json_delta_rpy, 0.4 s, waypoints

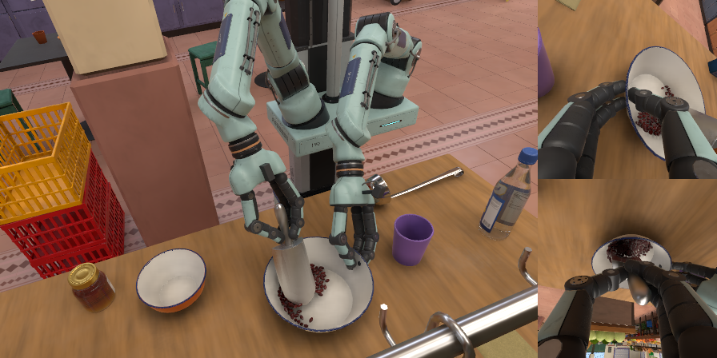R 683 -489 147, 44 16 -88, -34 94 0, 0, tips 0 -10 174, 15 4 175, -15 14 179. L 738 -350 55, 66 -27 -70, 18 -85 50, 0, tips 0 10 176, 15 -8 177, -15 -9 177. Camera 1137 -629 683, -74 20 -64, 33 94 -9

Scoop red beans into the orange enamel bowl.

{"right": {"position": {"x": -0.1, "y": 0.0, "z": 0.3}, "thumb": {"thumb_x": 0.0, "thumb_y": 14.9, "thumb_z": -7.2}, "index": {"index_x": 0.0, "index_y": -2.0, "index_z": -1.0}, "middle": {"middle_x": 0.0, "middle_y": -24.0, "middle_z": -12.0}}, "left": {"position": {"x": 0.3, "y": -0.2, "z": 0.0}, "rotation": {"roll": -0.2, "pitch": 0.0, "yaw": 0.0}, "thumb": {"thumb_x": 0.0, "thumb_y": -26.3, "thumb_z": -14.3}, "index": {"index_x": 0.0, "index_y": 19.7, "index_z": -10.6}, "middle": {"middle_x": 0.0, "middle_y": 23.0, "middle_z": -11.9}}}
